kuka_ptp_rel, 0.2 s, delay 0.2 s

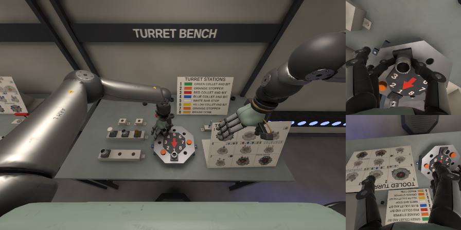R joints 141 56 -123 138 -78 25 77, 373 -265 354, 0 0 -100, 0 100 0, 126, tips 0 -75 145, 23 74 147, 0 74 147, -23 74 147. L joints 91 10 -119 82 -63 4 -78, 539 55 93, 0 4 -100, 48 -88 -3, 32, tips 0 25 144, 23 -77 145, 0 -24 146, -23 -77 145. Torso joints 849. Base. Head 0 50. Camera 133 -2 751, 64 0 -77, 0 -100 0

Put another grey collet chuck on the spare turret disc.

L: PTP_REL {A1 0.30, A2 0.15, A3 0.17, A4 0.38, A5 -0.23, A6 0.08, A7 0.16}
L: GRIP(43.9)
L: SET_thumb({thumb_x 0.0, thumb_y -3.4, thumb_z 0.1})
L: SET_index({index_x 0.0, index_y -5.9, index_z -5.1})
L: SET_middle({middle_x 0.0, middle_y 2.1, middle_z 0.1})
L: SET_ring({ring_x 0.0, ring_y -4.9, ring_z -4.1})
